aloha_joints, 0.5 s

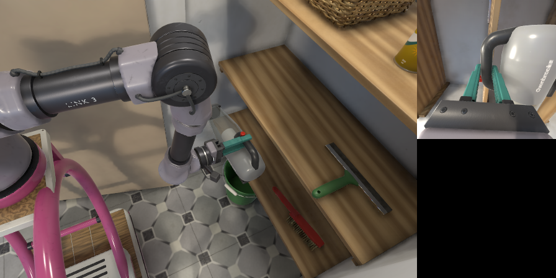R joints 104 73 3 117 29 -123 -52, 141 -730 386, 0 -100 -1, 0 1 -100, 25. Camera -220 -396 1069, 50 -27 -82, -41 -91 5
[1.821, 1.281, 0.050, 2.043, 0.510, -2.152, -0.913, 0.32]

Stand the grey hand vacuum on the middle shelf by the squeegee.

[1.781, 0.972, 0.021, 2.232, 0.468, -2.007, -0.916, 0.00]
